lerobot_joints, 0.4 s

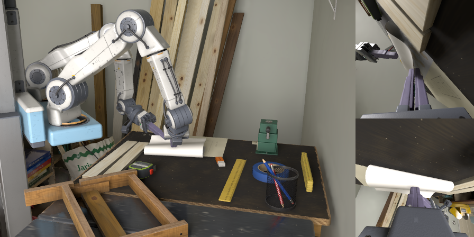R joints 50 43 116 52 61 21, 606 -314 48, 32 70 -64, -91 41 0, 0. L joints -29 56 123 134 69 -114, 633 -199 32, 25 -91 -34, 33 41 -85, 2. Torso joints 699. Camera -56 -1463 539, 49 83 -29, 86 -51 0
{"right_j1.pos": 50.2, "right_j2.pos": 43.2, "right_j3.pos": 115.9, "right_j4.pos": 52.1, "right_j5.pos": 61.1, "right_j6.pos": 21.3, "right_grip.pos": 0, "left_j1.pos": -29.3, "left_j2.pos": 55.7, "left_j3.pos": 122.8, "left_j4.pos": 134.5, "left_j5.pos": 69.0, "left_j6.pos": -114.4, "left_grip.pos": 2, "t1.pos": 699.3}

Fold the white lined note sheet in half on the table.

{"right_j1.pos": 51.8, "right_j2.pos": 48.1, "right_j3.pos": 114.4, "right_j4.pos": 52.4, "right_j5.pos": 59.3, "right_j6.pos": 17.8, "right_grip.pos": 0, "left_j1.pos": -29.4, "left_j2.pos": 55.7, "left_j3.pos": 122.7, "left_j4.pos": 134.5, "left_j5.pos": 68.9, "left_j6.pos": -114.4, "left_grip.pos": 0, "t1.pos": 699.3}
